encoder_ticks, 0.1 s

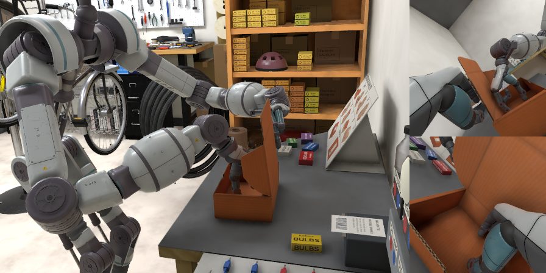R joints 58 35 -44 112 34 -74 25, 695 -84 29, 0 0 -100, 90 43 0, 36, tips 21 19 153, 21 97 154, 8 54 90. L joints 59 44 -38 95 124 -45 -76, 734 91 140, 26 -66 -70, -12 70 -70, 7, tips 21 -43 153, 22 -88 157, 9 -54 93. Torso joints 459. Base. Camera 994 -1141 591, -36 87 -32, 93 37 -6
2714,2451,1547,3322,2438,1205,2334,36,21,19,153,21,97,154,8,54,90,2719,2545,1615,3134,3457,1531,1182,7,21,-43,153,22,-88,157,9,-54,93,459,0,0,2048

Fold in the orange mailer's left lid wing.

2699,2467,1552,3315,2446,1229,2321,38,21,18,153,21,99,154,8,54,93,2752,2522,1602,3065,3509,1411,1144,1,21,-44,153,24,-74,155,9,-55,93,459,0,0,2048
